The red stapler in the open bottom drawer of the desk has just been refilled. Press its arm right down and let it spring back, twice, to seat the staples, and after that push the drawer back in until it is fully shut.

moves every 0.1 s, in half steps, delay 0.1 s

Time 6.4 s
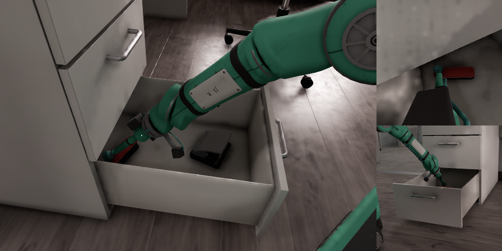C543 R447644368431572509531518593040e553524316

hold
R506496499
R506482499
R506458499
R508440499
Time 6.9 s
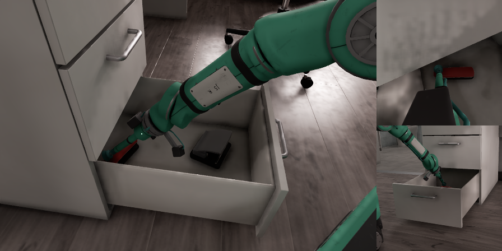C543 R447642368431572509532518593040e553522315

R525438494499500502500
R546442489499502502500
R568452486496502502500
R579462485496502502500
R587468481496504502500
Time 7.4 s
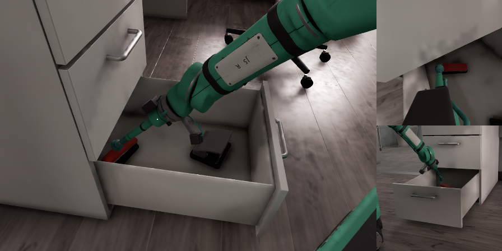C543 R459628365430571509533520592040e562507312

R594466481495504504500
R598464479495502504500
R600462480496502502500
R600462480496504502500
R598464479493504502500
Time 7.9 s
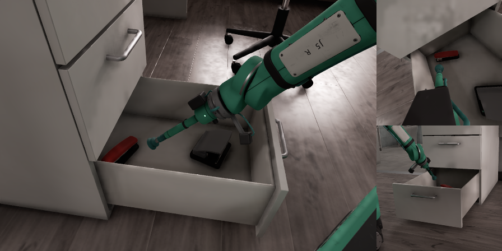C543 R485618360429569510536523590040e579495304

R598464479493502502500
R597464481496502502500
R596464480496504502500
R596464480493502502500
R597464481493502502500
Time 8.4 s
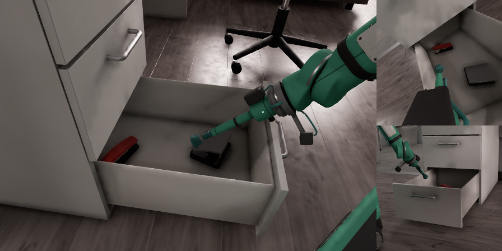C543 R512609354427568511539528588040e593479299

R597464481494502501500
R597464481496502502500
R597464481496504502500
R597464481494504501500
R597464481493502502500
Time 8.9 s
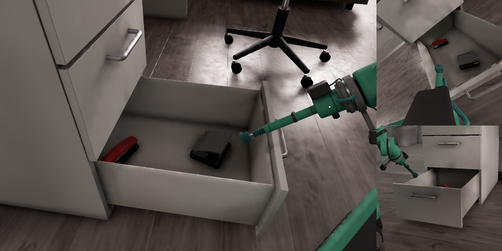C543 R539600349426566511541532585040e606469291

R597466481493502502500
R600468480494502501500
R594488481494502501500
R585516484494502501500
R558548489
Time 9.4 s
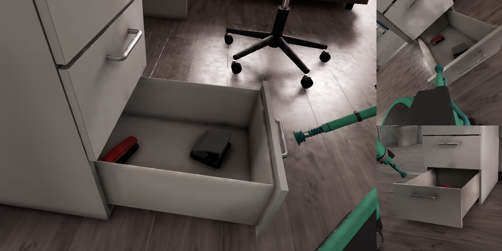C543 R564594343424564511543537582040e615462285

R531572496497500500500
R510582497
R500580500
R497564500
R499544502
